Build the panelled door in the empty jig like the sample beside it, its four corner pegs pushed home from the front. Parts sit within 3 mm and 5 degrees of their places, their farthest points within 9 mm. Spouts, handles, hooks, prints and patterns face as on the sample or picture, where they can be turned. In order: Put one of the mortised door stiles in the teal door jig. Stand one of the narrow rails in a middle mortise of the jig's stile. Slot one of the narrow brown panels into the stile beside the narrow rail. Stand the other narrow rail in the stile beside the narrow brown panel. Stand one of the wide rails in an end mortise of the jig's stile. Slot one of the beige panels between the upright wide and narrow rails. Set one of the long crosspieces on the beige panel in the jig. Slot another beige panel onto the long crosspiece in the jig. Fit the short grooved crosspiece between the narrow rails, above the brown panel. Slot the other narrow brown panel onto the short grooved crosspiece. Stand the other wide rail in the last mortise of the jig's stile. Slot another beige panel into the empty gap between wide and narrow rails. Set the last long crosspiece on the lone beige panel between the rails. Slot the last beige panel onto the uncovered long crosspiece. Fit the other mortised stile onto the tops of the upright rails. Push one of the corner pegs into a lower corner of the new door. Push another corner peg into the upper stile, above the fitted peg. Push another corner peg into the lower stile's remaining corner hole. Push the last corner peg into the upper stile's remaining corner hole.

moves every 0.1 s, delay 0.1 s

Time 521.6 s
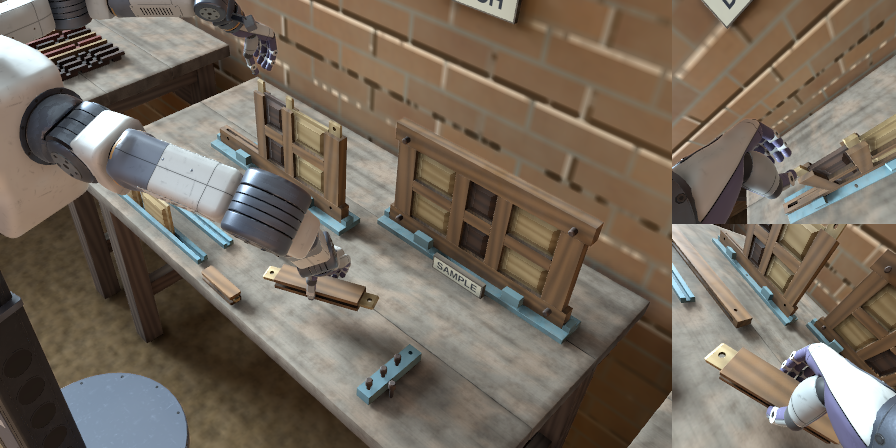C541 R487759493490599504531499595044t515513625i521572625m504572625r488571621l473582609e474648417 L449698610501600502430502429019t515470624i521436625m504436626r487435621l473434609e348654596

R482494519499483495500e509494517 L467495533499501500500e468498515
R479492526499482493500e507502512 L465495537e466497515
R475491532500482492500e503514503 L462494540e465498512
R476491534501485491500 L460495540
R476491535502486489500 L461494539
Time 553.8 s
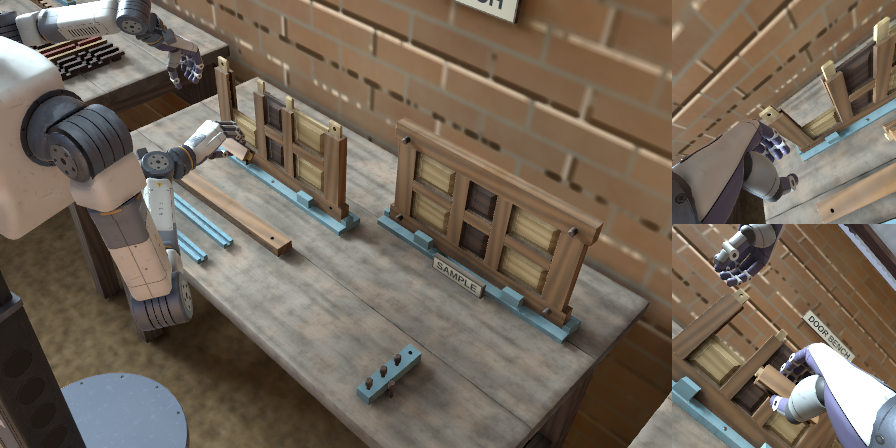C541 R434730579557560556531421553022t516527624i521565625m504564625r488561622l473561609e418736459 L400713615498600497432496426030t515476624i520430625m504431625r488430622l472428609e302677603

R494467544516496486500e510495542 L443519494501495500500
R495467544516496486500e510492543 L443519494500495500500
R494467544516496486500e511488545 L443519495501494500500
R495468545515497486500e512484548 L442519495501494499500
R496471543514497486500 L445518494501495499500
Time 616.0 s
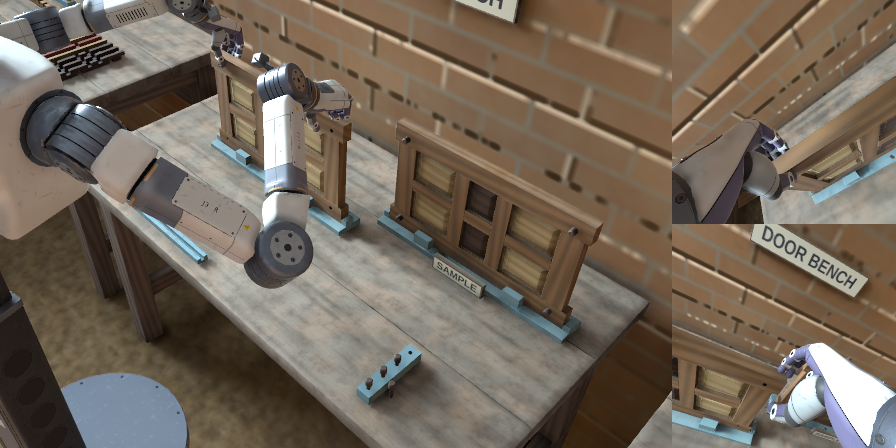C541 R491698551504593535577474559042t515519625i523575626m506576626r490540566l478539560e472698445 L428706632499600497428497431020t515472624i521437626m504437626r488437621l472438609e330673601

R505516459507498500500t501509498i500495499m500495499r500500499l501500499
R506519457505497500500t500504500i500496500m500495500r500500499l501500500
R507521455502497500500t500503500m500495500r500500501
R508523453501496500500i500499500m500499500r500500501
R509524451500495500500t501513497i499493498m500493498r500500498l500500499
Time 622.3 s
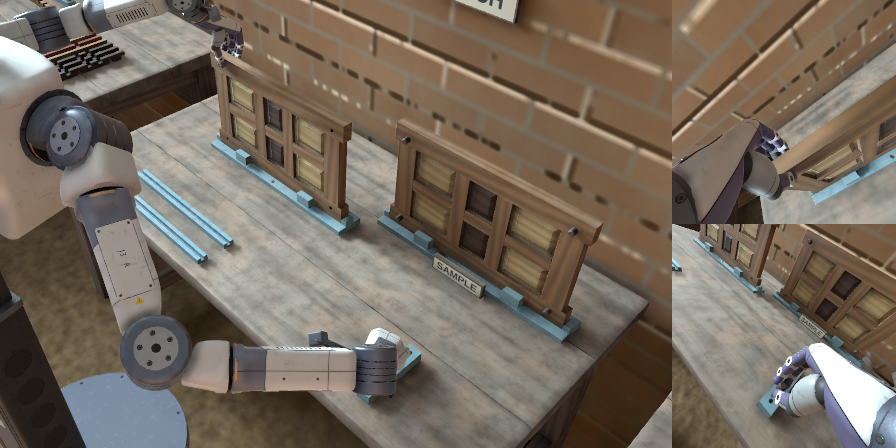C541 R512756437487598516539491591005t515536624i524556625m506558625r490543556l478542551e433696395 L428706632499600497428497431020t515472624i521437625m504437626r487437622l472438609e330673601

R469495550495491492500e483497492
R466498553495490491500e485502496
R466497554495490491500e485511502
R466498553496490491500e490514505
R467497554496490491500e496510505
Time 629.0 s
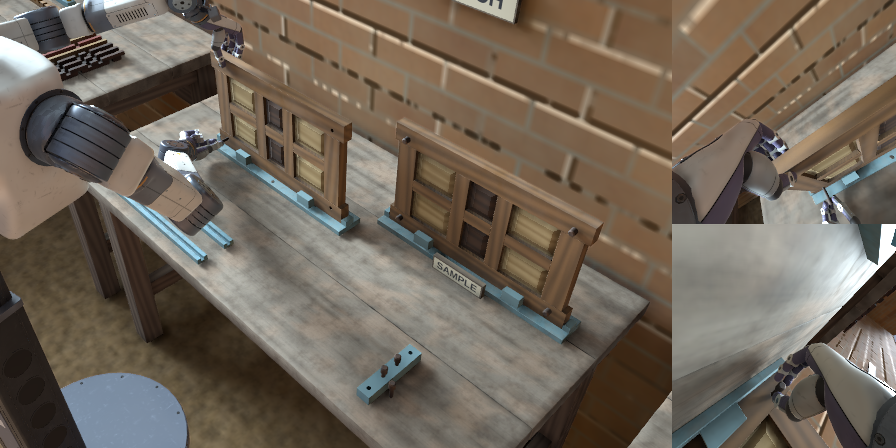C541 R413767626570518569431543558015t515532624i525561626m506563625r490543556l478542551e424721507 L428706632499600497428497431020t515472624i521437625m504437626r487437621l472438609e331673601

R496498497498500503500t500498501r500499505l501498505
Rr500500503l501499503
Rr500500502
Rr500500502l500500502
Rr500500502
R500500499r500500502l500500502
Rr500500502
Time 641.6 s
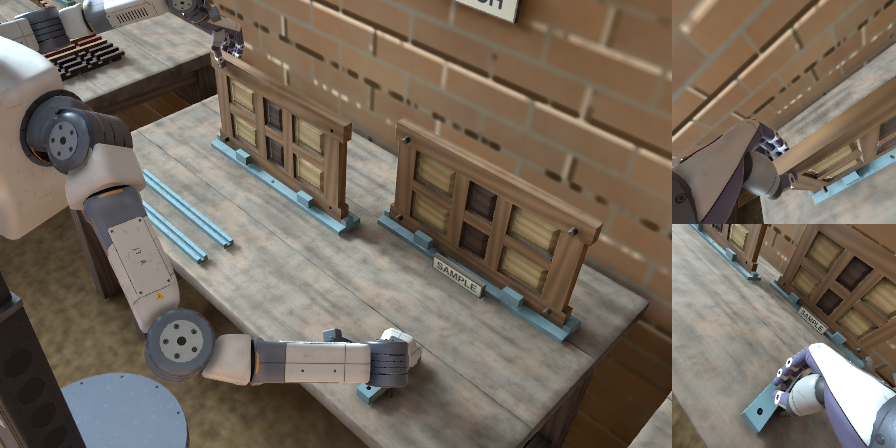C541 R520766442490599512541493591005t515535625i523554625m507557626r491540563l479539557e441699401 L428706632499600497428497430021t515473624i521437626m505437626r487436622l473438609e330673601

Rl500500498
Ri499496498r500500497l500500498
hold
Rr499501497l500501498
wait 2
R500496500t500510497r500501499l500501499e501495497
R500490500
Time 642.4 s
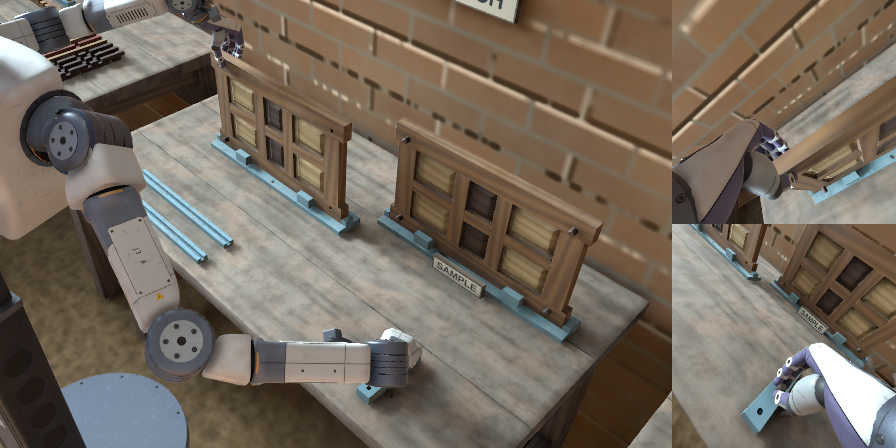C541 R520766442490599512541493591005t515535625i523554625m507557626r490541557l478541552e441699401 L428706632499600497428497430021t515473624i521437626m505437626r487436622l473438609e330673601

R499479501
R497472505i500497499m499492497r500501499l500500499
R490472516500497497500
R482477528500493494500
R473483540499490491500e483497489
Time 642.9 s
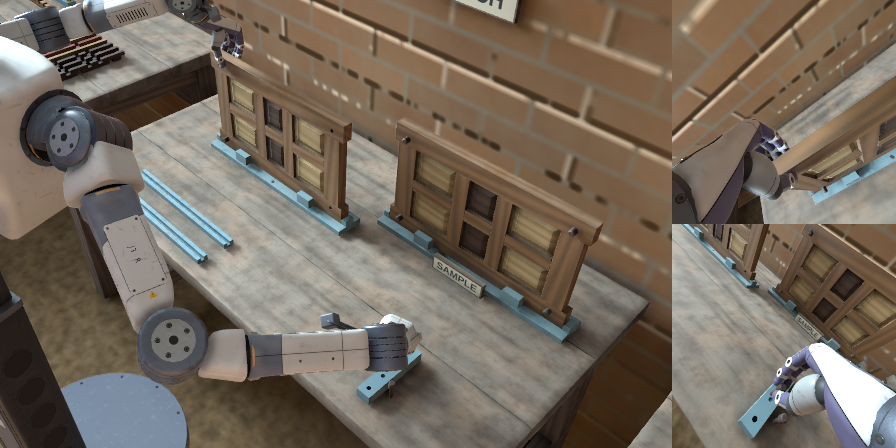C541 R518756444491599512540493591005t515535625i524554625m506557626r490542556l478542551e439695397 L428706632499600497428497430021t515473624i521437626m505437626r487436622l473438609e330673601

R469486547499489490500
R466488550499488490500t499511496m500492496r500501500
R466488551499488490500
R466488552499487489500t499512496m499491495
R466488551499487489500
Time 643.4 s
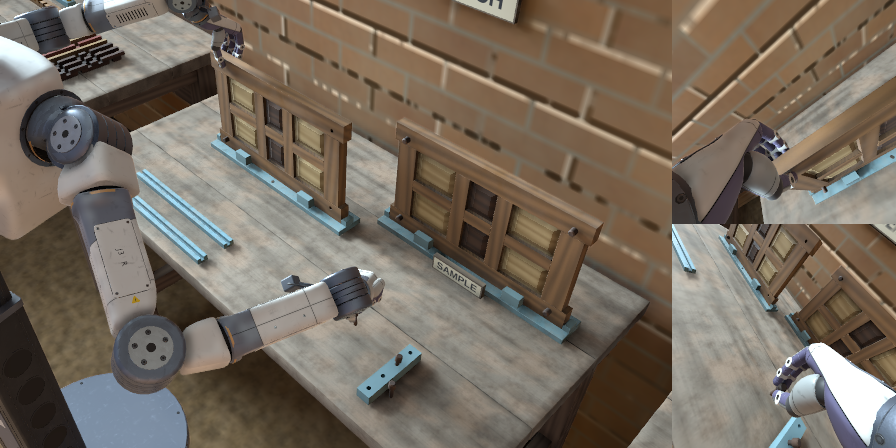C541 R504749466506599509521490597005t515535624i524554625m507557626r490543556l478542551e432694393 L428706632499600497428497430021t515473624i521437626m505437626r487436622l473438609e331673601

R466489550499488489500e504498501
R466489550499488489500t500513496i499496499
R467489550500488489500t499514496m500491496
R467489550500488490500
R466488551499488489500t499514495m500490495
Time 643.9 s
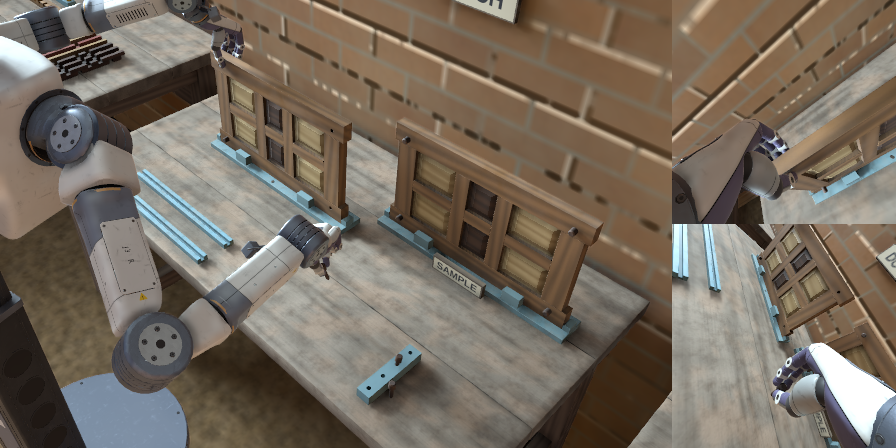C541 R488743490523597510499490599004t515536624i524553625m505556625r490543556l478542551e434694395 L428706632499600497428497430021t515473624i521437626m505437626r487436622l473438609e331673601

R466488551499488489500 Lm499504498r501502499l500502499
R467488550500487489500
R467489550500487489500
R467489549500488488500e522523536
R467489550500488487500e518529543
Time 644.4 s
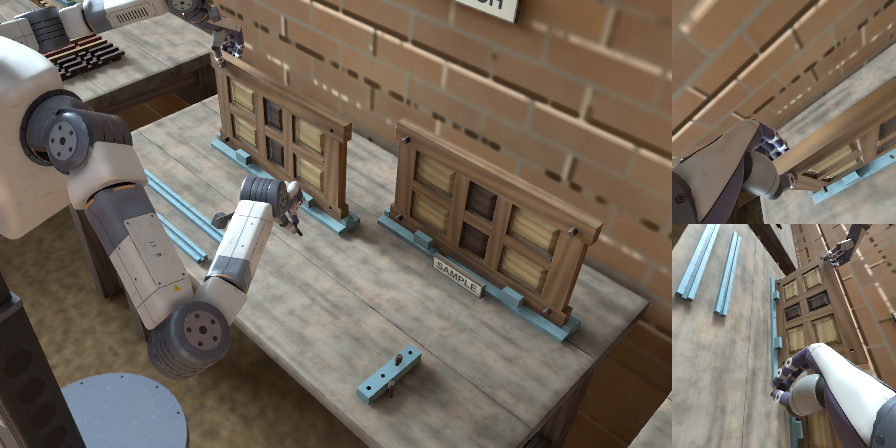C541 R471737515538591516476493597004t515536624i524553625m506557626r490543556l478542551e445699405 L428706632499600497428497431021t515473624i521437626m504437626r488437621l472438609e331673601

R467488550500488487500e514531549
R467488550500488487500e510531553
R467489550501488487500e505531557
R467489550501488487500e501530559
R467489550501488487500
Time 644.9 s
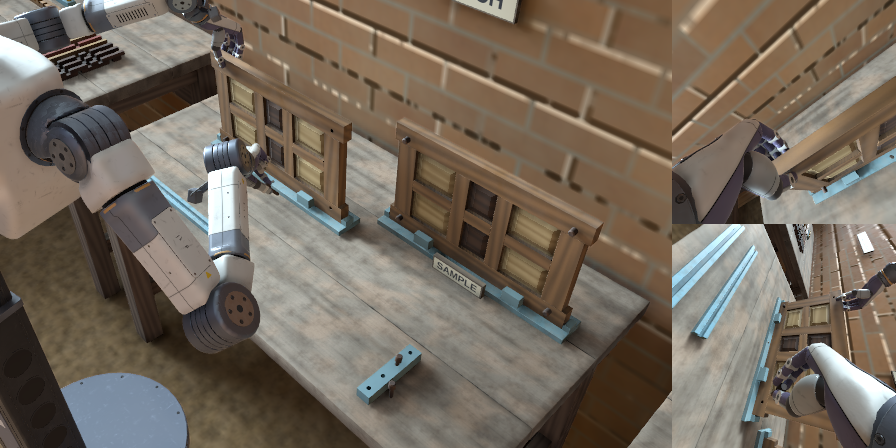C541 R456731540554581525457501590004t515536624i524553625m506557626r490543556l478542551e451714430 L428706632499600497428497431021t515473624i521437626m504437626r488437621l472438609e330673601

R467489550502488486500
R467489550502488485500
R468489549502488485500
R468488549503488485500
R468489549503488485500
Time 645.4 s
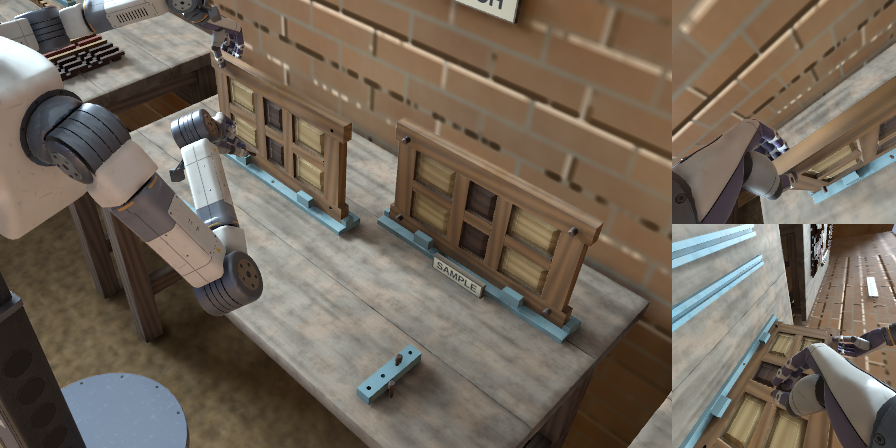C541 R440725564565565538441511580004t515536624i524553625m506557626r490543556l478542551e449724459 L428706632499600497428497431021t515473624i521437626m504437626r488437621l472438609e331673601

R468489550504488484500t498514495m500489494
R469489550504488483500 Lt502484496r500501500l501501500
R469489549504488483500
R469489549504488484500
R469489549504487484500
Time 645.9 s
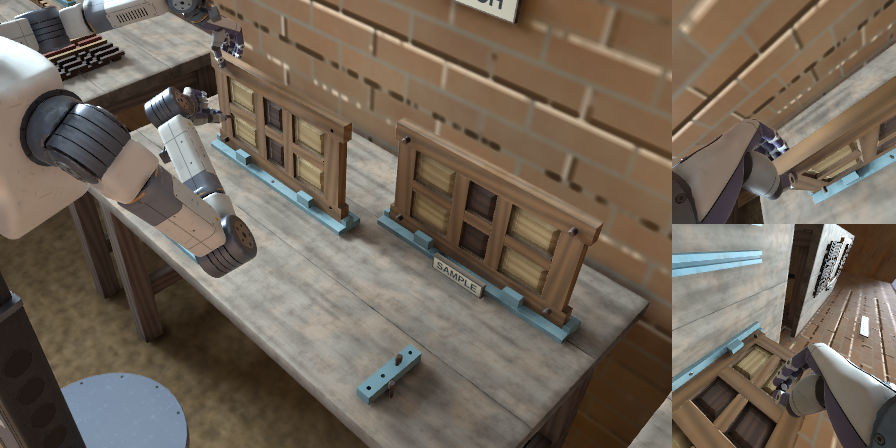C541 R424719589571543555432525569004t514536624i524553625m506557625r490543556l478542551e443724483 L428706632499600497428497431021t515473624i521436626m504436626r488436622l473438609e331673601

R471489549504487484500
R473490548504488484500
R478491546504490486500
R490493541503492490500
R502495534502495494500
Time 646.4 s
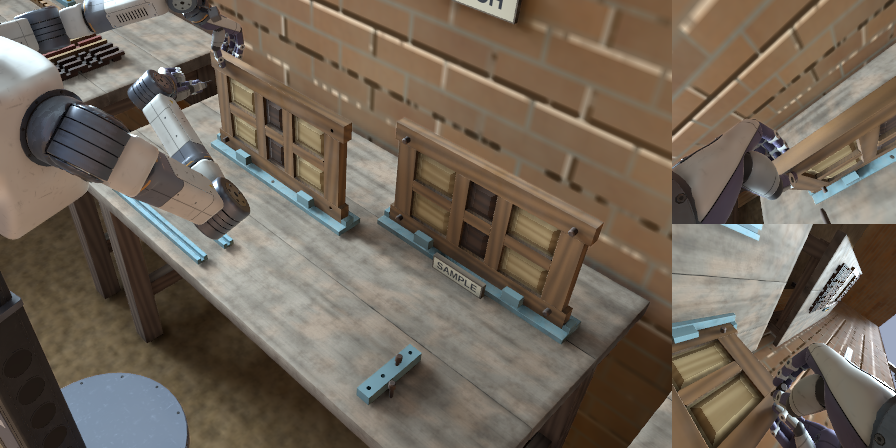C541 R410712613568520571428540557004t514536624i524553625m506557625r490543556l478542551e438717503 L428706632499600497428497430021t515473624i521436626m504436626r488436622l473438609e331673601

R509498523501497497500
R510500513
R507501505
hold
R501500500
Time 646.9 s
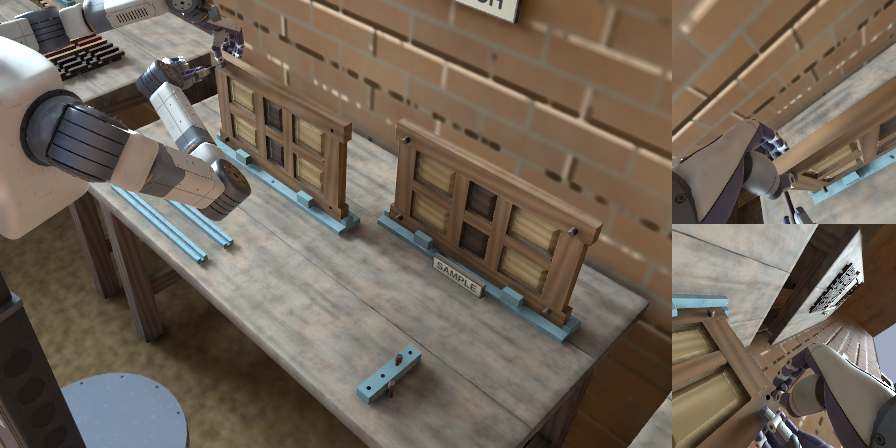C541 R412711624565514575428543554004t514536624i524553625m506557625r490543556l478542551e439713510 L428706632499600497428497430021t515473624i521436626m504436626r488436622l473438609e330673601

Lm501505499l499501500
hold
R501501501500501500500
R501501502500502500500
R502501504501504499500
R503501504501505499500 Li499506498l500502500
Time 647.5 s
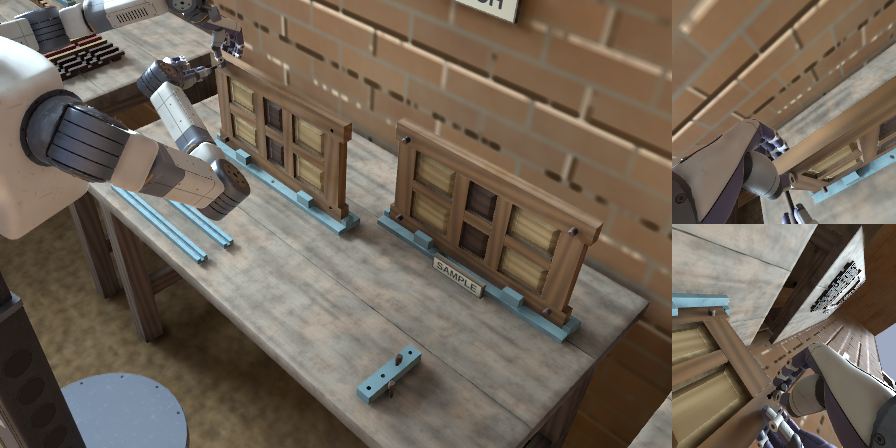C541 R412711624566514574429543556004t514536624i524553625m506557625r490543556l478542551e438713510 L428706632499600497428497430021t515473624i521436626m505436626r488436622l472438609e330673601

R503501505501505499500
R503500504
R503500504
R504500503 Ll501503499
R503500503t499514495i499498499m499488493 L500501500
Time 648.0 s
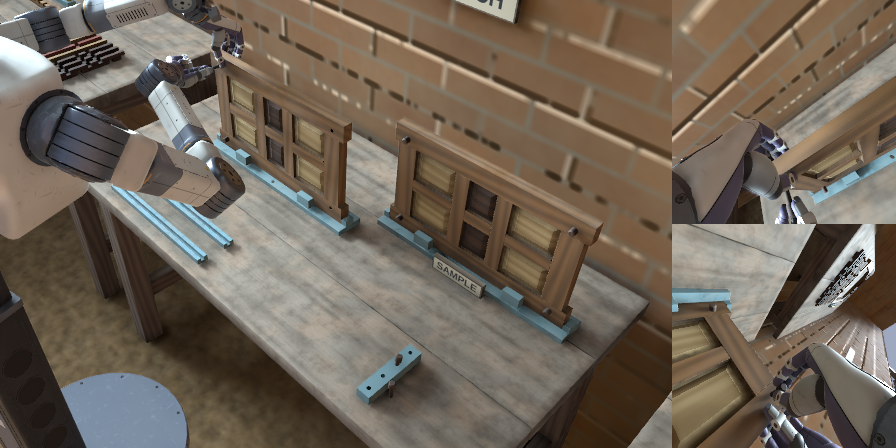C541 R414711626570512570433543560004t514536624i524553625m506557625r490543556l478542551e436713511 L428706632499600497428497431021t515473624i521437625m505437626r488436622l472438609e331673601

R503500502
R503500502 L499502499
R504500503 L499502498
R505500503500501500500 L498502498l500502500
hold
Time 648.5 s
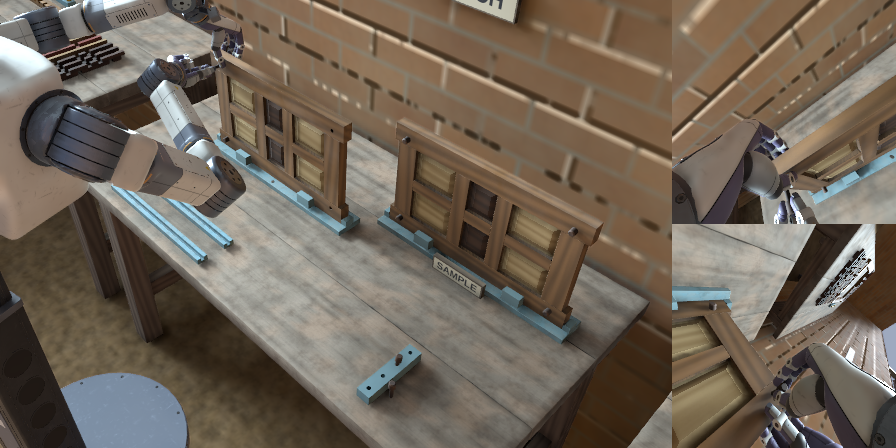C541 R415711627570512570432543560004t514536624i524553625m506557625r490543556l478542551e436712512 L428706632499600497428497431021t515472624i521436625m505436626r488436622l473438609e330673601

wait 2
R502500501t500507498i500499500m500494498 L500502500
R501500500t500499500i500499500m500499500 L501501501
R500500500t500498500i500502500m500502500
Rt500496500i500504500m500504500
R500500499499500501500t500495500i501510500m500506500r500499502l500499501
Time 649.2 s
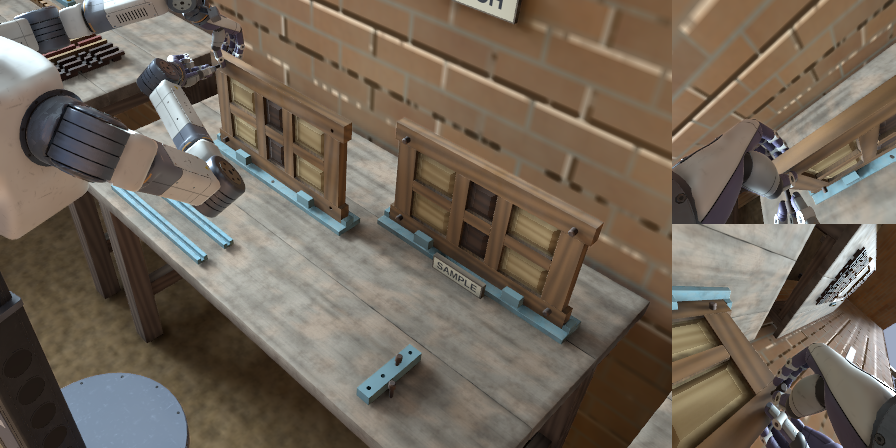C541 R415711627571512570433543560007t515534624i524554625m507558625r490543556l478542551e436712512 L428706632499600497428497431021t516472624i521436625m505436626r488436622l473437610e331673601

R498499498i500511500m500506500r500500504l501497503
R496498496499499502500t500498500i500506500m500503500r500499504l501498505
R495497495498499502500r500497504
R497497495498500502500r500498504
R498497496r500499505l500500502
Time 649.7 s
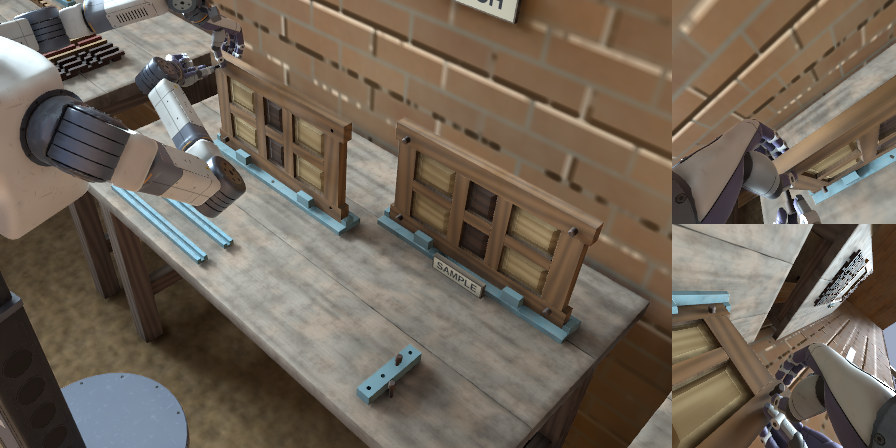C541 R413711625570515570432543559020t515529624i524564625m507564625r490541561l479539555e436712512 L428706632499600497428497431021t515472625i521436625m505436626r488436622l473438610e331673601

R498499498t500501500
Rl500500502
hold
Rl501500502
hold
Rt500505500i500496500m500495500
hold
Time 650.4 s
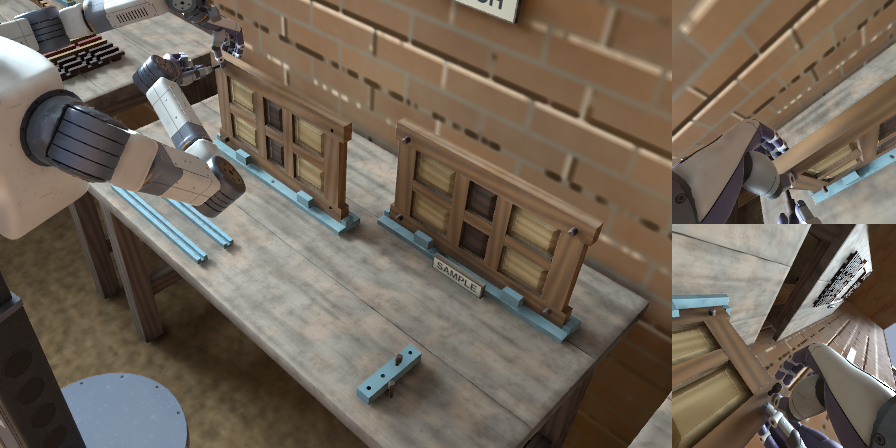C541 R413710624570516570431543559019t515530624i524564625m507564625r490540566l479539559e436712512 L428706632499600497428497431021t515472625i521436625m505436626r488436622l473438610e331673601

R500501500500500499500t500505500i500495500m500495500
Rt500504500i500495500m500495500
Rt500504500i500495500m500495500
R500500500t500504500i499495500m500495500
Rt500504500i499495500m500500499
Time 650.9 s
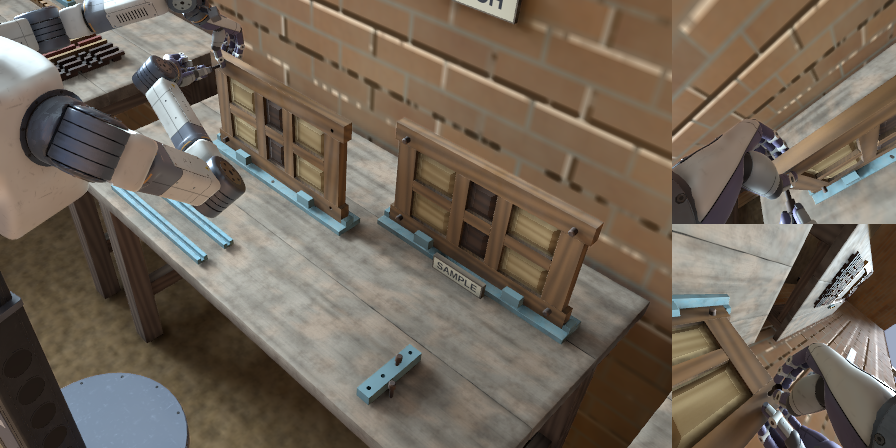C541 R413710624570516570432543559005t515537624i524557625m507557626r490540566l479539559e436712512 L428706632499600497428497431021t516472625i521436625m505436626r488436622l473438610e331673601

Rt500505500i500495500
R502501501t500504498i500499499m499496498 L500501499t501485496i500506499m500506498l501503499
R503501502500501500500t501507497i499498498m499493498r500500498l500500498 L499502499
R505501503t501506497r500500497 L498503498
R508500505t501507498i499497499m500493498l500500497 L497503496499499501500
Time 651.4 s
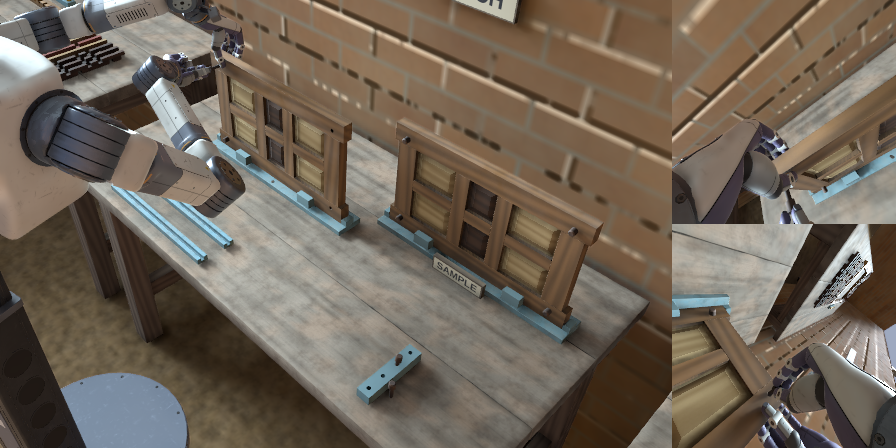C541 R413710624570516569432543559000t515540624i524553625m506557625r490540565l479539559e435712512 L428706632499600497428497431021t515472624i521436626m504436626r488436622l473438609e330673601

R511500507m500494498r500500497 L496504496
R513500508500501499500l500501498 L497504496
R514500509r500501498 L497505497
R514500509t500506498 Lt501488496i500509497m500509496r500504499l501503499
R513500508
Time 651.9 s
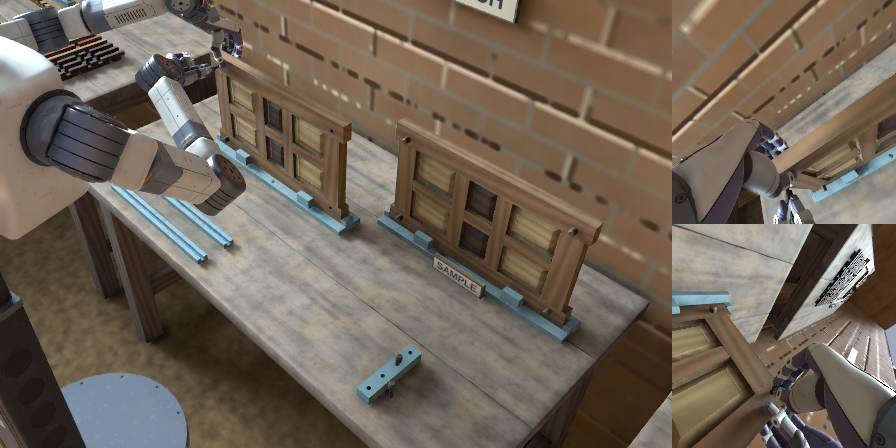C541 R414710626570516569432544559000t516540624i524553625m506556626r490540561l479540555e436712513 L427706631499600497428497431021t515470624i521434626m504434627r488435622l473436609e330674601

R511500506 L498505497
hold
Li499509498m500508497l500502500
hold
R507500503t499506498 Lt501484495i499510497m500509497
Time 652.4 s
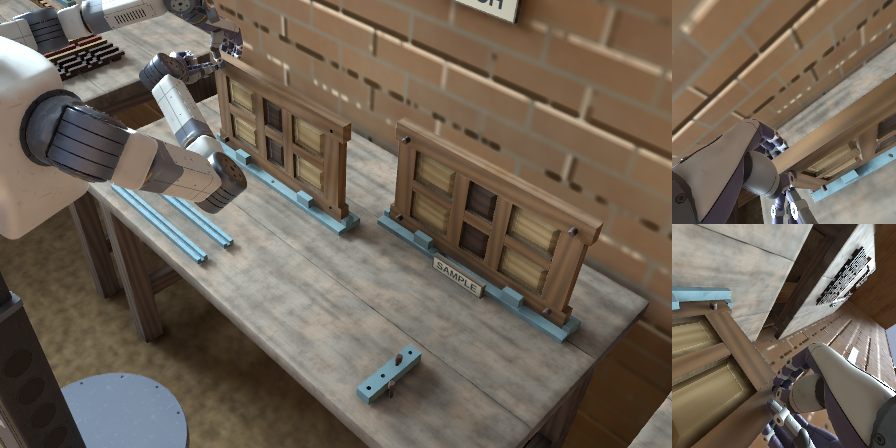C541 R416710628570516569432544559000t516540624i524553625m506556626r491541561l479540555e436711513 L427706631499600497428497430021t515470624i521434626m504434626r488435622l473436609e330674601

R510500506r499500501 L498504498t502475490i499516495m501512496r500506498l500504499
R513500508l500500501 Lt503470488i499519494m501514495
R515500509 L497505498
R516500509r500500501 L496506496
R518499509500502499500t499506498 L494507494498499502500
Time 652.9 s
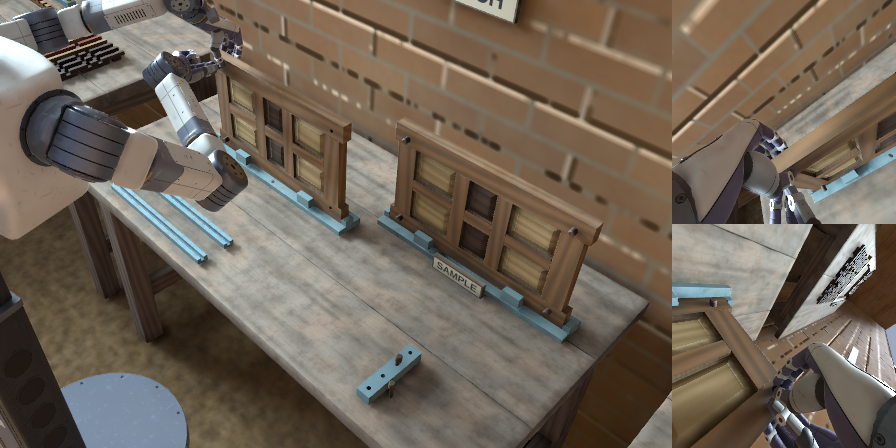C541 R417710629570516570432543559000t515540624i524553625m506556626r490541562l478540556e437710514 L427706631499600497428497431020t515469624i520434626m505434626r487434622l472435609e330674601

R520499509500503498500t500507498 L492508492t504471487i500521493m500514495r501505498l500503500
R520499509 L494508493
R519499508 L496507495
R515499506 L499505498r500506498l500505499
R510500504501501499500t500504499i499497499m500495498 L500504500498498501500
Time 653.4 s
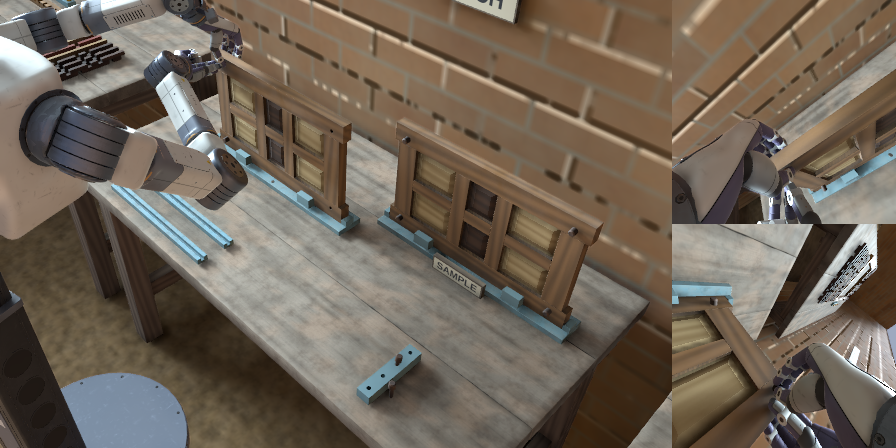C541 R418710630571516569432544559000t515541624i524554625m506557626r490541562l478540556e437710514 L427706631499600498428498431020t516465623i521430627m504430627r487430622l472432610e329674601

R506501502500500500500t500501500i500499500m500498500 L501503501
R502501500t500498500i500501500m500501500 L501502501
R499501499500500500500t500496500i500503500m500503500 L501501501499499501500
R497501497t500494500i500505500m500505499 L501500501t503470487i499520494m500513496r501503499l500502500
R494501495t500490500i500509500m500508499r500500502l500500501
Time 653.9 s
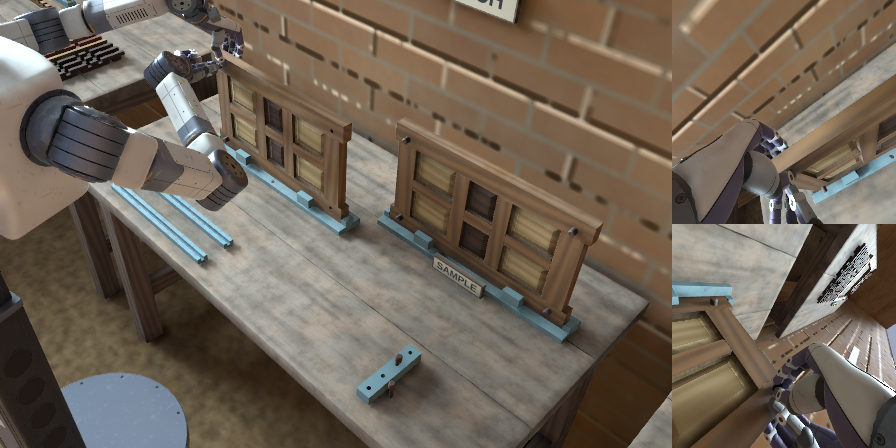C541 R418710629571516569432543559004t515539624i524556625m506559626r490541562l478540556e437710514 L428706632499600497428497431020t515469624i521435626m504434626r487433621l473435609e330674601

R492500493m500506499l500499502
R493500495t500495501i499504500m500502500r500500502l501499503
Rr500500502 Lt504468486i499518494m500511496r500501500
hold
R500500500
hold
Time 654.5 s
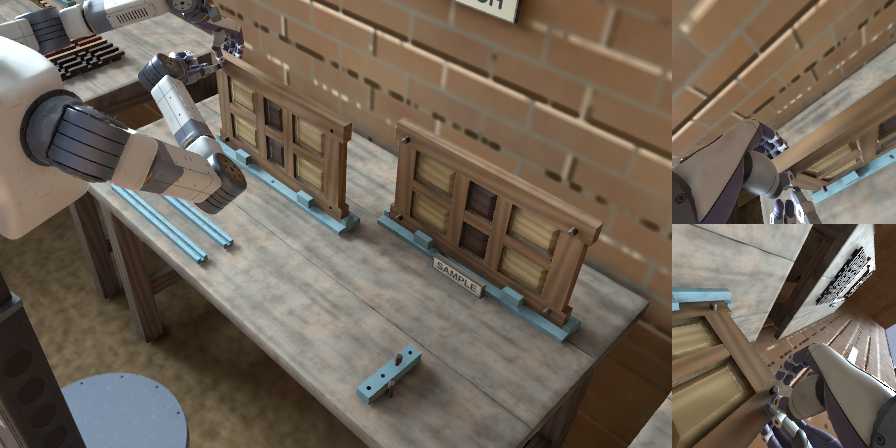C541 R415710627570516569432543559020t515530625i523564625m506564626r490541566l479539559e436711513 L428706632499600497428497430020t515469624i522435626m504434626r488433621l473434609e331674601

R498499498t500498500i500502500m500502500 L500502500t503474490i499515495m501510497
R496498496e497504498 L499504500t503478492i499513496m501508497r499501500
R492496490500500501500 Lt501488497i499507499m500504499
R488494484 L499502500t500499500i501500500m499500500r501500500l500499500e498497501
R492496477499503504500 L499501500t500502500i500498500m499498500r501497500l500497500
R503502470499506509500 Lt500503500i500496500m500496500r501495500l500495500
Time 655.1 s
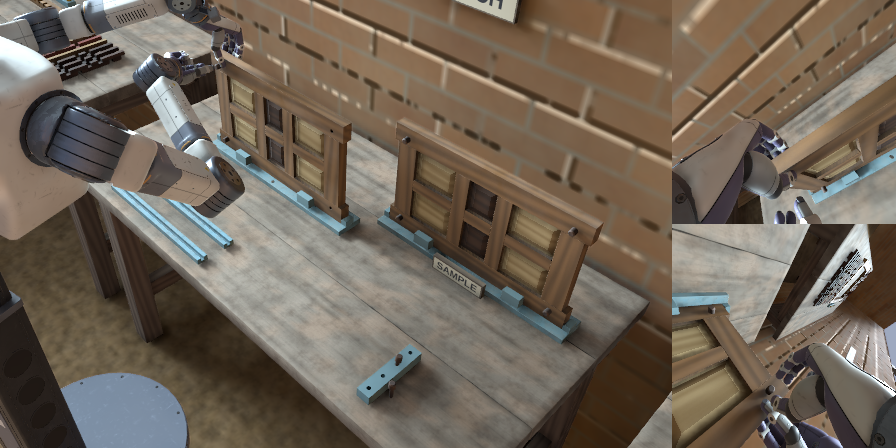C541 R413708623570516569432543559023t515528625i523566625m506566626r490541566l479539559e435713512 L428706632499600497428497430022t515471624i521434626m504434627r487433621l473434609e330673601

R515507466499509513500 L500501500t500509499i500490499m500491499r500489500l500490500
R524510463499510516500 L501500500t500509500r499494500l500491500
R527511462499511517500 Lt500506500i500495499m500495499r499498500
R528511462499511517500e512511468 Li499500500m500499500
R527511462499512517500e512509468 L500498501m500501500
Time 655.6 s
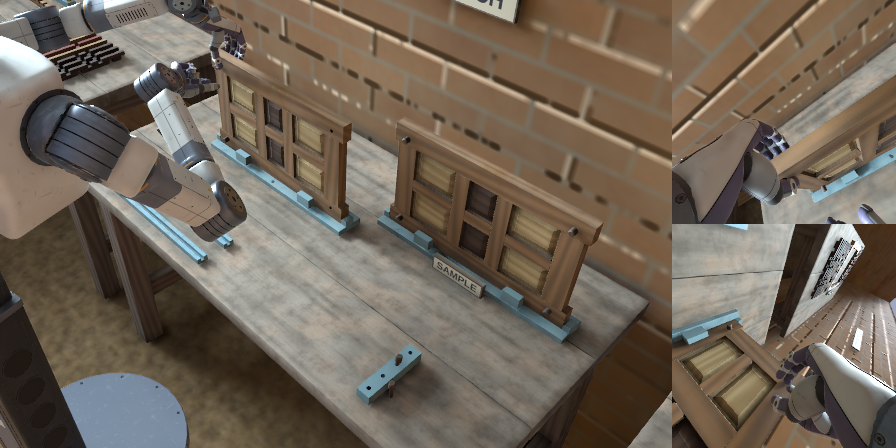C541 R420712607574533559432529568023t515528625i523566625m506566626r490541566l479539559e437720499 L428707632498600496429496430041t515481624i522424625m504425626r487424621l473423609e330673601

R528511462499512517500e510509467 L500495501
R528512462498512517500 L500488500
R528512462498511517500 L500481499
R528512462499511517500 L504476496500499499500i500499500m500499500r500499500
R529512462499511516500 L510477489500498499500
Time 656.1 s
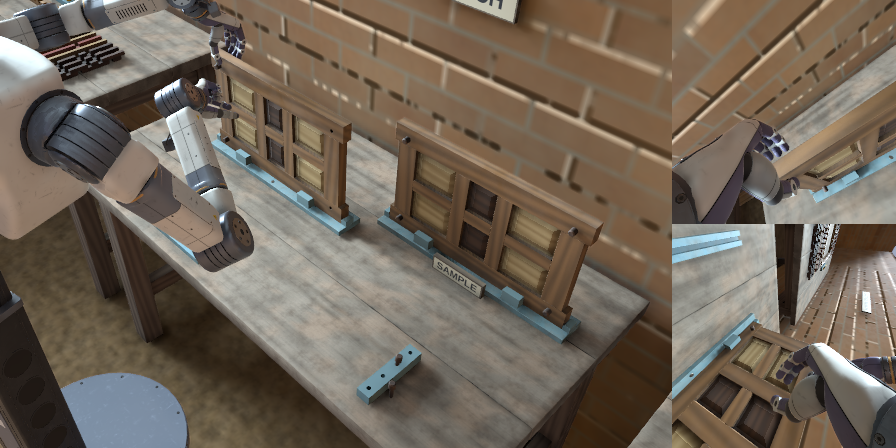C541 R433718588570556544441513579023t515528625i523566625m506566626r490541566l479539559e443724483 L428703632498600496429496430041t515481624i521425625m504426626r487425621l473423609e331671601

R530512462499512516500 L520482478499497498500
R531512461499512517500 L529487469498495497500
R531513461499511517500 L535492463498494495500
R531513460499511517500 L537493461498493495500e531496487
R531513460499511517500 L536494461498493495500
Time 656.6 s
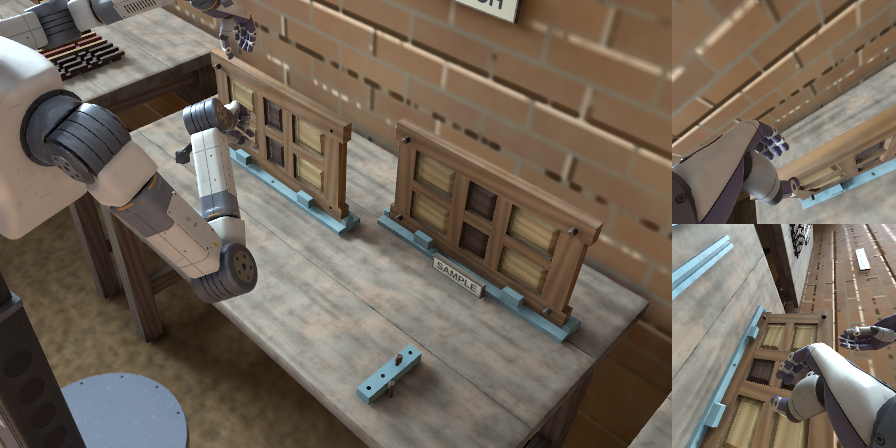C541 R447725568559575530455499589023t515528625i523566625m506566626r490541566l479539559e446725463 L438694621503600495433498426042t515481624i521424625m504425626r487424621l473423609e340668599

R531513460499511517500e500494457 L533493465497494496500
R532514460499511517500 L527495471498495497500
R532514459500512516500 L519496480499497498500
R533515459500512516500 L510498489500498498500
R534515458500512517500 L504499496
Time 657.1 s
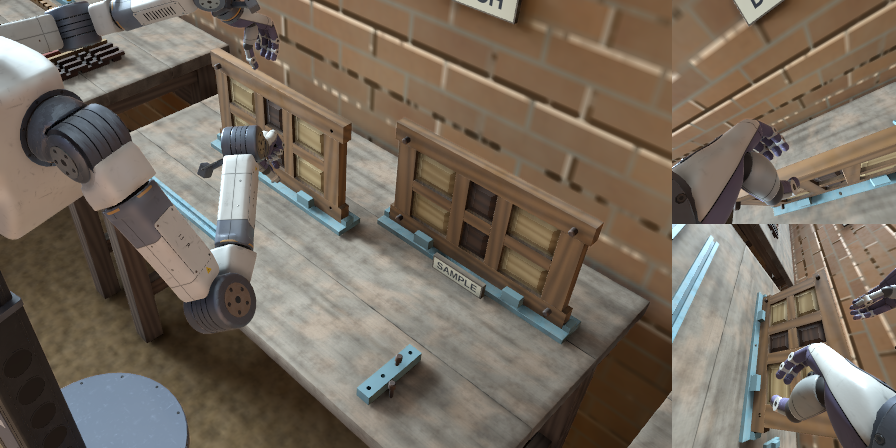C541 R462732548539590520474490596023t515528625i523566625m506566626r490541566l479539559e447722441 L453692605510599492440500420042t515481624i521424625m504425626r487424621l473423609e353666592

R534515459499511517500e495488465
R534516458500511517500
R534516457500511516500
R535516456500511516500
R535516456500511517500e494492481
